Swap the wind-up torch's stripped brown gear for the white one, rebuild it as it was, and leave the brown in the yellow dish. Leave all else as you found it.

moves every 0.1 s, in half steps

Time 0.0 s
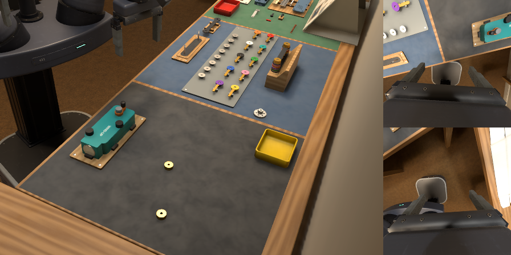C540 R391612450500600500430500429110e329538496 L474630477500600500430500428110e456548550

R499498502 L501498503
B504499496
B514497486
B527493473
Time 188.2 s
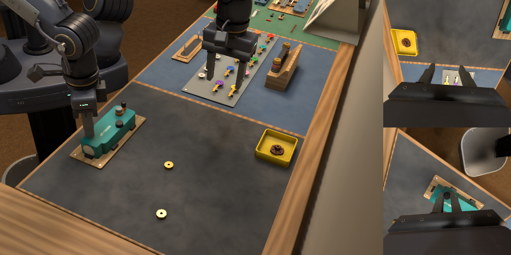C540 R453650416500600500480500598016e390549437 L527631444500600500409500541060e490544507

hold
hold
R497500503500500500510
hold
hold
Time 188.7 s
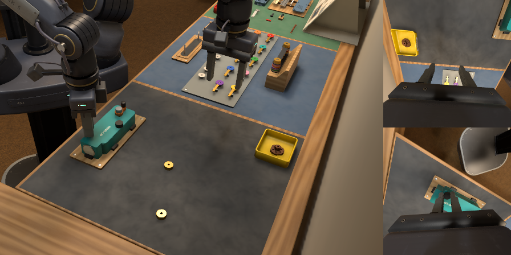C540 R453650416500600500482500598017e390549437 L527631444500600500409500541060e490544507

hold
R499498501
hold
R497498500499472499500
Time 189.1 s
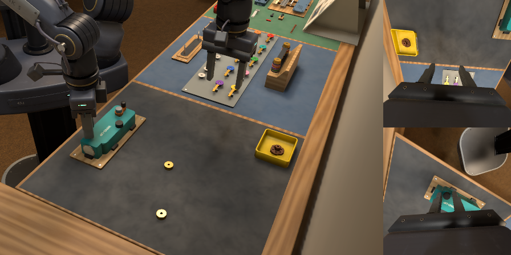C540 R453650416500600500480500598026e390549437 L527631444500600500409500541060e490544507

R497498500499426499500
R497498500500392500500
R499500501500380500500e484518460
R499500501500376500500
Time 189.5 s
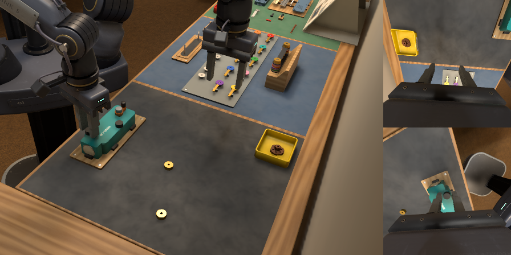C540 R453650416501600500417500556026e387551431 L527631444500600500409500541060e490544507

R497498500500376500500
R497498500500376500500
R499500501500376500500e485522464
R499500501500378500500
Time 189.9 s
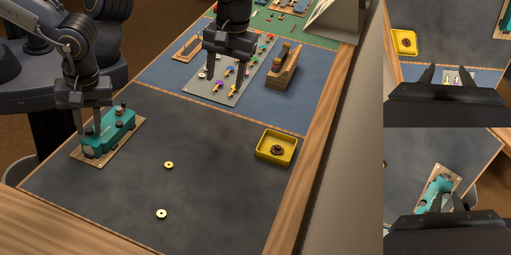C540 R453650416500600501405500469026e384555424 L527631444500600500409500541060e490544507

R497498500500378500500
R497498500499378499500
R497500503500376500500e488526467
R497500503500380500500
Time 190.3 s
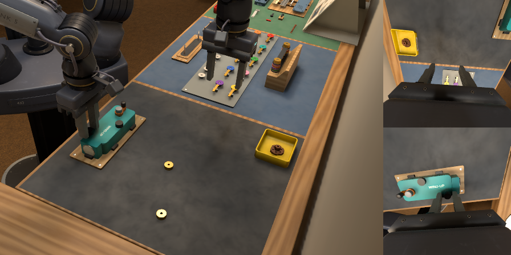C540 R453650416500600501464500407026e381560418 L527631444500600500409500541060e490543507

R497498500500380500500
R499498501500378500500
R499498501500376500500e492532472
R497500500500378500500
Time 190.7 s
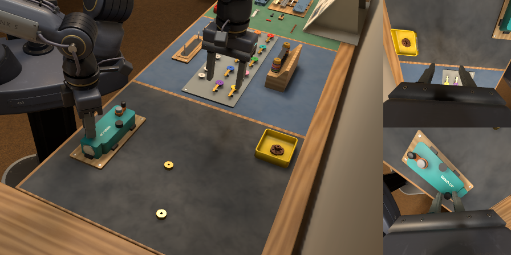C540 R453650416499600500550501413026e379566412 L527631444500600500409500541060e490544507

R497500500499376499500
R499498501499376499500e493530476
R497498503500378500500
R499500501500380500500
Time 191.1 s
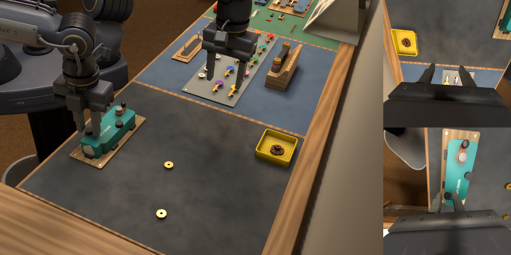C540 R453650416499600500599501486026e378572407 L527631444500600500409500541060e490544507

R499500501500376500500
R497500500500406500484e497526483
R497498500499452499500
hold
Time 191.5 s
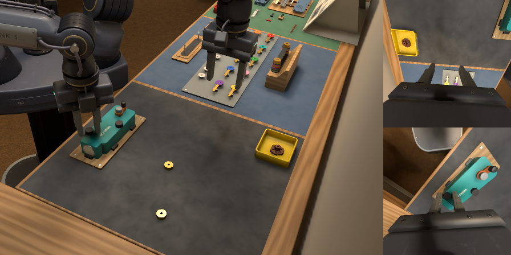C540 R453650416500600500592500539026e377576404 L527631444500600500409500541060e490543507

hold
hold
hold
R499498501500526500500
R499498501500574500493
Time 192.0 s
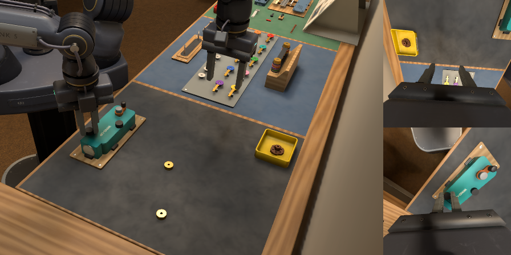C540 R453650416500600500595500533016e377576404 L527631444500600500409500541060e490543507

R497498503500610500500e504478516
R497498503500622500500
R497498503500622500500
R497498503500624500500
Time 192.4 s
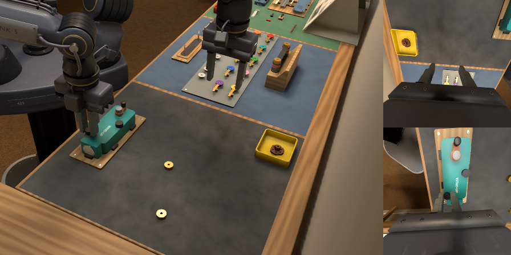C540 R453650416500600499588500452016e378570409 L527631444500600500409500541060e490544507

R497498503500624500500e507476518
R496500501501622499500
R496500501503622500500
R496500501501624501500
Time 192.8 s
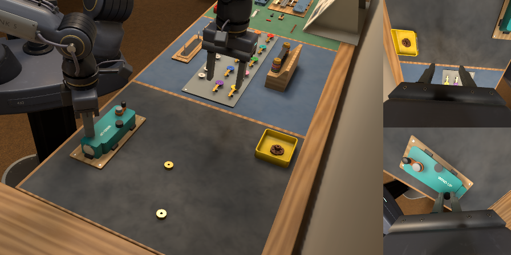C540 R453650416500600500517500401016e379564413 L527631444500600500409500541060e490543507

R496500501501624501500
R496500501500622500500e511478526
R496500501500624500500
R496500501501624501500
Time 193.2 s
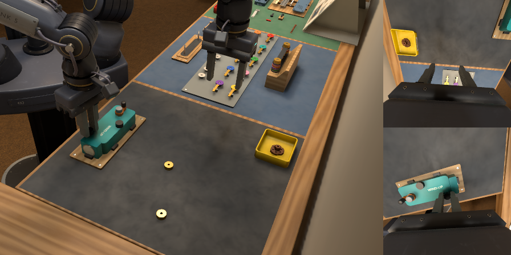C540 R453650416500600500434500425016e382559419 L527631444500600500409500541060e490543507

R496500501501624501500
R496500501500624500500e512482527
R497500503500622500500
R497500503500622500500
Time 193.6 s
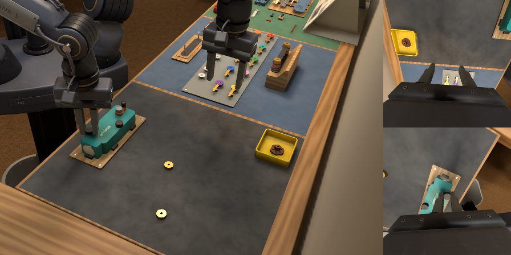C540 R453650416500600500400500506016e385554426 L527631444500600500409500541060e490544507

R497500503500622500500
R497500503500624500500
R497500503500622500500e515488530
R497500503500620500500
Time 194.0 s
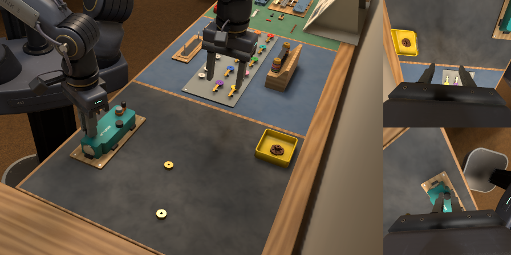C540 R453650416500600500441500581016e388551433 L527631444500600500409500541060e490544507

R497500500500598500500
R497500500500550500500
hold
hold
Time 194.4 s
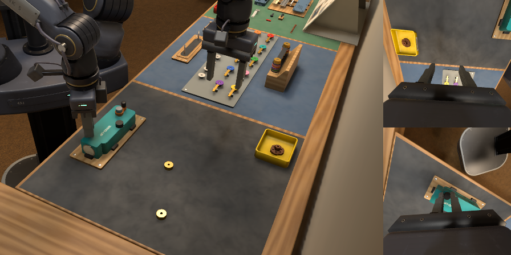C540 R453650416500600500482500598016e390550436 L527631444500600500409500541060e490544507

R497498500499500499510
hold
hold
hold
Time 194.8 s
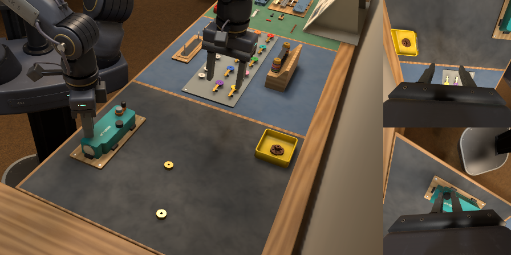C540 R453650416501600500482500598026e390549437 L527631444500600500409500541060e490544507

hold
hold
R499500501500492500500
R497500503500452500500
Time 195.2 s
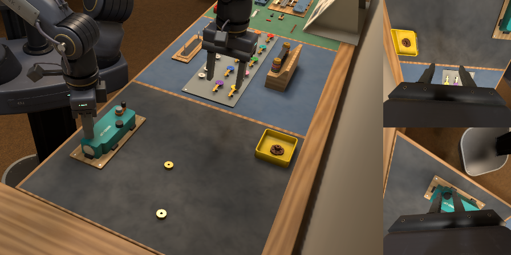C540 R453650416500600500476500597026e390549436 L527631444500600500409500541060e490544507

R497500503500408500500
R497498500500388500500
R497498500500382500500e484518460
R499498501500380500500
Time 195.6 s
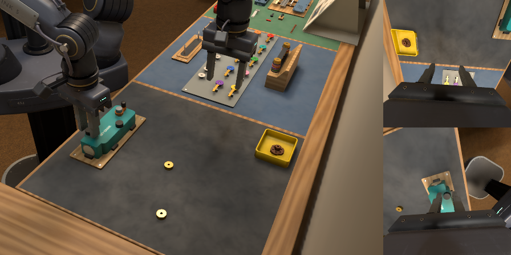C540 R453650416500600500412500548026e386552430 L527631444500600500409500541060e490544507

R499498501500380500500
R499498501500384500500
R499500501500382500500e486522466
R499500501500382500500
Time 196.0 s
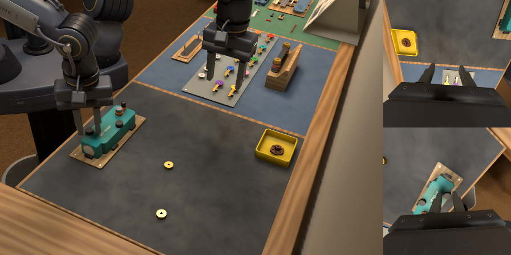C540 R453650416500600500403500476026e384556423 L527631444500600500409500541060e490544507

R497500500500380500500
R497498500500384500500
R496498501500384500500e489526469
R499498501500382500500
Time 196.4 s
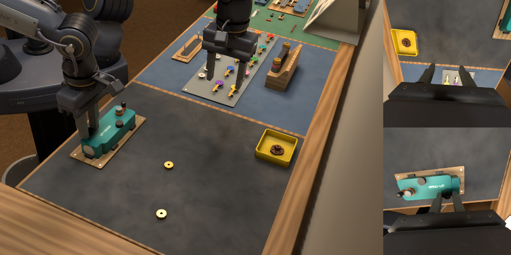C540 R453650416500600501466500406026e381560417 L527631444500600500409500541060e490543507

R497500500500382500500
R499500501500382500500
R497498503499382499500e491530473
R497498503499382499500
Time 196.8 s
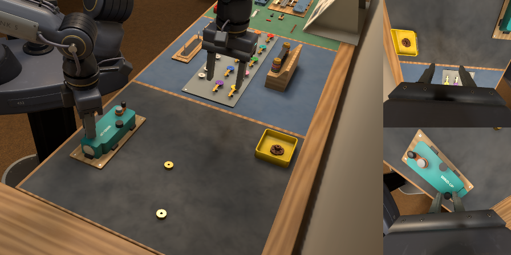C540 R453650416500600500549500413026e379566412 L527631444500600500409500541060e490544507

R497500500500384500500
R497500500500380500500
R499498501500382500500e495530477
R499498501500380500500
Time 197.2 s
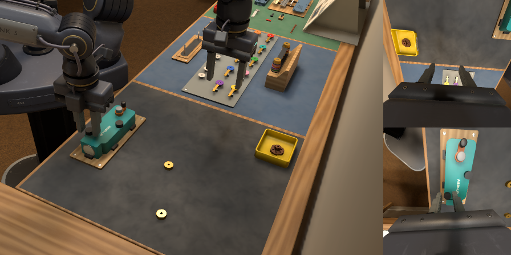C540 R453650416499600500598501481026e378572407 L527631444500600500409500541060e490544507

R499500501500380500500
R497500500499380499500e496530482
R497498500499382499500
R497498500500382500500
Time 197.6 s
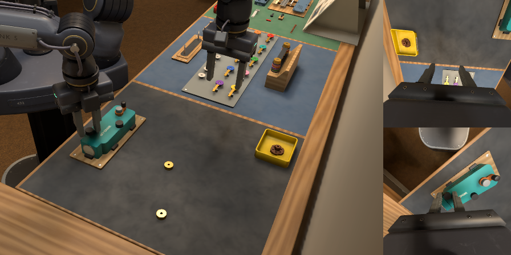C540 R453650416500600500577500563026e377578403 L527631444500600500409500541060e490544507

R499498501500390500500e499530484
R499500501500430500500
R499500501
hold
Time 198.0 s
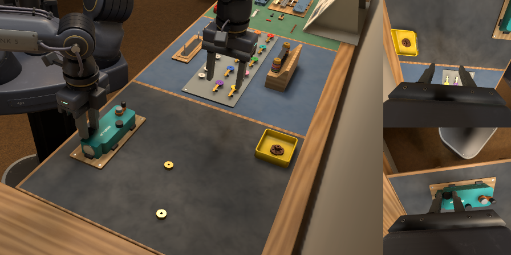C540 R453650416500600500545500589026e377582401 L527631444500600500409500541060e490544507

hold
hold
R499498501500500500483
hold
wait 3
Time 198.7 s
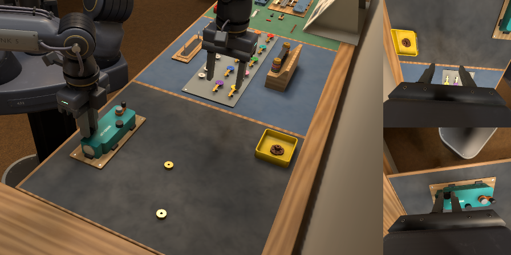C540 R453650416500600500545500589017e377582401 L527631444500600500409500541060e490544507

hold
R497498503500508500500
R497500503500546500500
R497500503500586500500
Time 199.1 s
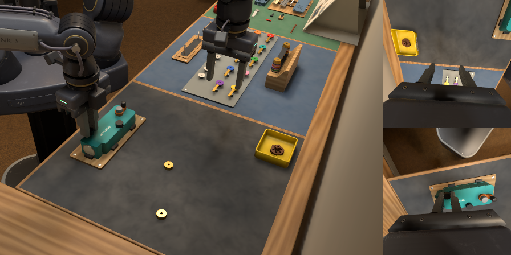C540 R453650416500600500556500583016e377580402 L527631444500600500409500541060e490544507

R497500503500608500500e501476513
R497500503500610500500
R497500503500614500500
R497500503500614500500e505478514
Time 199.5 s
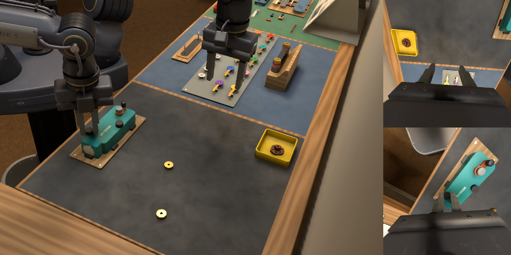C540 R453650416500600500596500526016e377574405 L527631444500600500409500541060e490544507

R497500503500610500500
R497500503500612500500
R497500503500612500500
R497500503500614500500e507478518
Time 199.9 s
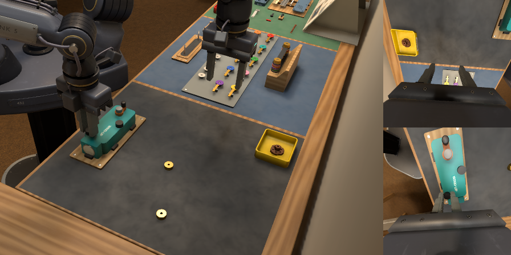C540 R453650416500600500579500438016e378569409 L527631444500600500409500541060e490543507

R497500503500610500500
R497500503500612500500
R497500503500614500500
R499500501500612500500e508480520
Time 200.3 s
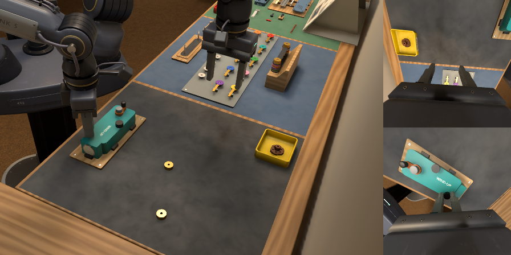C540 R453650416500600500510500400016e380564414 L527631444500600500409500541060e490544507

R499500501500614500500
R499500501500612500500
R497500503500614500500
R497500503500612500500
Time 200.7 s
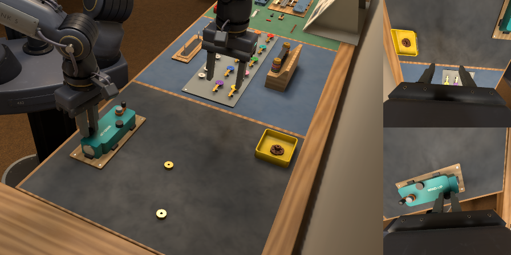C540 R453650416500600500433500426016e382559419 L527631444500600500409500541060e490544507

R497500503500612500500e510482524
R499500501500612500500
R497500500500612500500
R497500500500612500500
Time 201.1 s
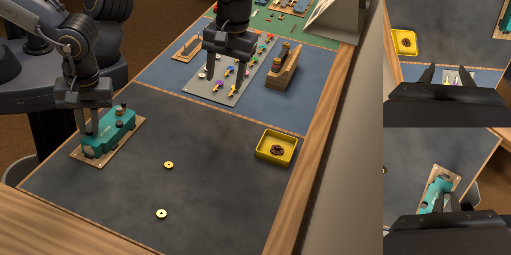C540 R453650416500600500400500499016e384555425 L527631444500600500409500541060e490544507

R497500500500612500500e511486526
R497500500500604500500
R497500500500568500500
hold
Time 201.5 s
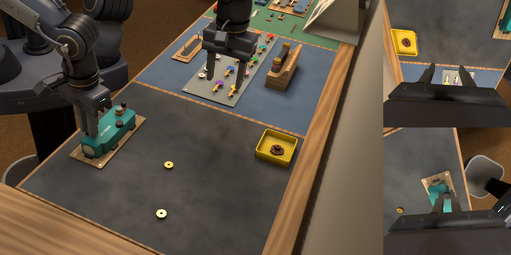C540 R453650416500600501420500560016e387552430 L527631444500600500409500541060e490544507

hold
hold
R496500501499502499510
hold
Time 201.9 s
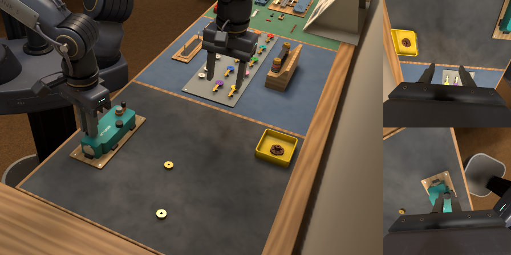C540 R453650416501600500423500564016e387552430 L527631444500600500409500541060e490544507

hold
hold
R499498501
R499498501500500500500
